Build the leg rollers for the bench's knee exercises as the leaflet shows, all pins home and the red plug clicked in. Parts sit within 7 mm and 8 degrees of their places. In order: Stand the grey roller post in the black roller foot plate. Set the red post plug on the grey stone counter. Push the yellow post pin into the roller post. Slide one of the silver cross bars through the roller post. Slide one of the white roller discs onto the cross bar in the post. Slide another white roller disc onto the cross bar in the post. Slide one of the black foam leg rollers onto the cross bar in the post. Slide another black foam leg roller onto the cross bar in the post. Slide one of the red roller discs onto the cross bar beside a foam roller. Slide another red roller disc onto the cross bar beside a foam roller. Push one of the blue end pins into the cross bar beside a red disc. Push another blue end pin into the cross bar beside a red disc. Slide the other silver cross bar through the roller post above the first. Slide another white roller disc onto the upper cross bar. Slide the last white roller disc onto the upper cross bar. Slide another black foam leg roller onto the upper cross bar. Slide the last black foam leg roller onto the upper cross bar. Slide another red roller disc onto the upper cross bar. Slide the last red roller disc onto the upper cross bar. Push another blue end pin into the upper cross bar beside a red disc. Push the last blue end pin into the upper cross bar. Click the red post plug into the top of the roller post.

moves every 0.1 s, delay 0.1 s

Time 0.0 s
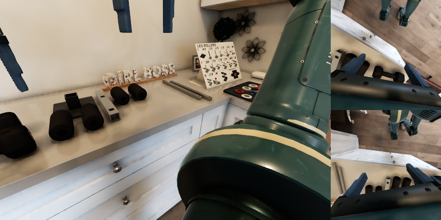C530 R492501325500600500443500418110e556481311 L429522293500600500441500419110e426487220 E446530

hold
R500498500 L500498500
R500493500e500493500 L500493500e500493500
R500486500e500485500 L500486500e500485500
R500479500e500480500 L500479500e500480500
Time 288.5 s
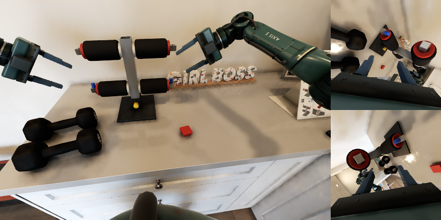C540 R514549374418557498557582490066e591536309 L416553354559570541555429544066e374547264 E493540

R504530480520469484500 L507509473499510522500
R503529481520469483500 L507508473499510522500
R504528483520469483500 L506508473499510522500
R504528483520469484500e497493501 L506507473499510521500
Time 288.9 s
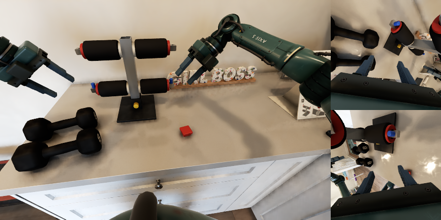C540 R515562366438577485567562541066e587535311 L419556342538586534581451534066e373543261 E493540

R505528485519469484500 L506507474499509521500
R506527487519469484500 L506506474499509521500
R505526489519469484500 L506505477499509520500
R505526491519470484500 L505504479499508518500
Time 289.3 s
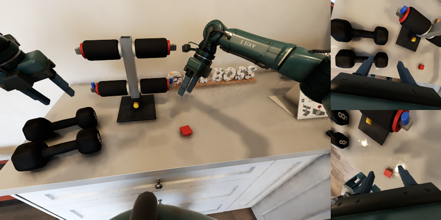C540 R517574360465593488549529582066e586533311 L421559331514595530595479522066e373540261 E493540

R504522493517474487500 L504503483500507514500
R503517495513480490500 L502503487500505511500
R502510497508487493500 L502502492500503507500
R501504499504494497500 L501501497
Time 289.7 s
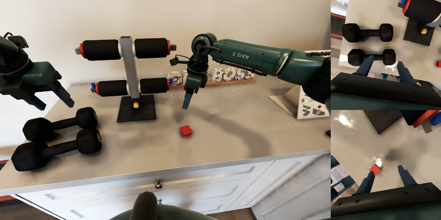C540 R519582357485599501520502598066e587533311 L423560325497596529599499514066e373539262 E493540

hold
L500500500499500500500
hold
L500500500
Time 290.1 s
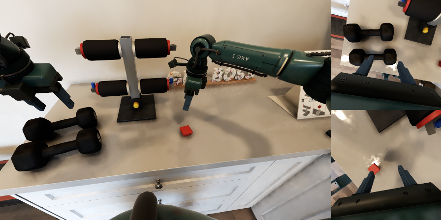C540 R519583357486599503517499599066e587532311 L423560324496596529599500513066e374539263 E493540

B500498497
B502494489
B503488477
B505482465
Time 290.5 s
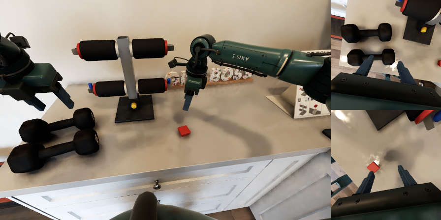C540 R519583357486599503517499599066e586532311 L423560324496596529599500513066e373539262 E493540

B506477455
B507472446
B507468438
B507465432
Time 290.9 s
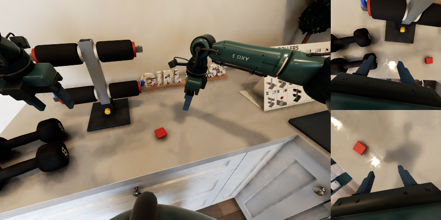C540 R519583357486599503517500598066e587532311 L423560324496596528599500513066e374539263 E493540

B508464429
B508463428
B508464430
B507466433
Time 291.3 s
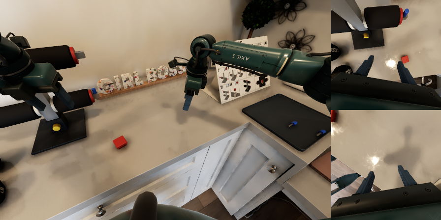C541 R519583357486599503517500598066e583532312 L423560324496596528599500513066e371538259 E493540

B507468438
B506472445
B506477455
B505482464
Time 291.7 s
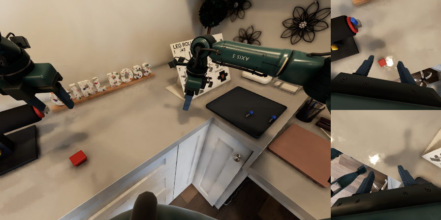C541 R519583357486599503517500598066e587532310 L423560324496596528599500513066e373538263 E493540

B503488475
B501494488
B502497493
B506496487
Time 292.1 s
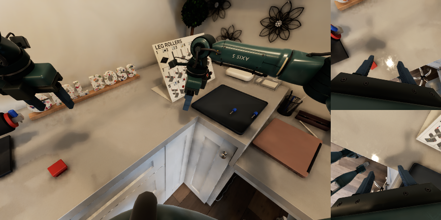C540 R519583357486599503517500599066e587532311 L423560324496596528599500513066e373538263 E493540

B511493473
B515488459
B519484448
B522481438
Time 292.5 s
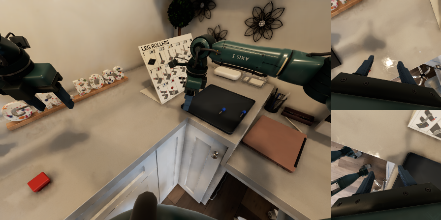C540 R519583357486599503517500598066e585532311 L423560324496596529599500513066e372539259 E493540

B525479431
B527478426
B528477423
B528477423
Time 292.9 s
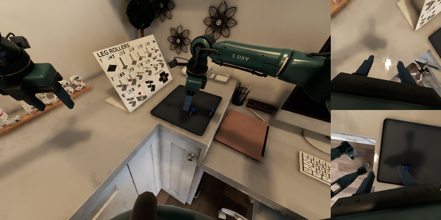C540 R519583357486599503517500598066e584532311 L423560324496596528599500513066e372539257 E493540

B527477425
B525479430
B523481437
B520484446
